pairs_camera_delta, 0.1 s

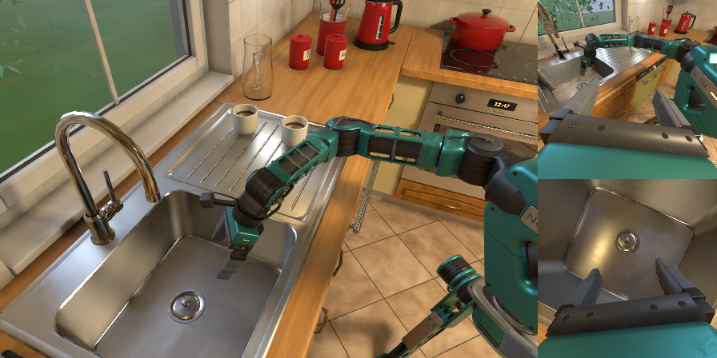R -104 166 782, -47 72 51, -21 -65 73, 94. L 311 175 395, -34 -35 87, 94 -8 34, 94. Camera 1557, 2 -75 -66

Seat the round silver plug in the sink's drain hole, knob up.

R: position x=+28 y=-22 z=-12 rotation rx=+0.1 ry=+1.0 rz=-1.0 | L: position x=+0 y=+0 z=+0 rotation rx=+0.0 ry=-0.1 rz=+0.0
